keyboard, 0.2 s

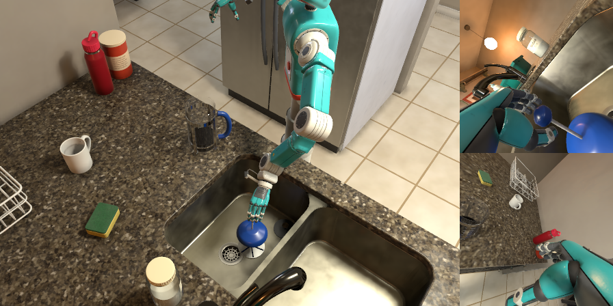R -25 717 1169, 0 100 0, -100 0 -9, 63, tips 10 -8 81, 14 69 82, 3 70 83, -8 70 80, -19 69 68. L 54 1099 701, -16 91 -39, 34 42 84, 34, tips 10 -9 82, 14 -52 83, 2 -53 83, -8 -53 80, -18 -54 73. Camera 1993, -1 76 65, 100 1 0

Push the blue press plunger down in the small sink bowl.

L> f1
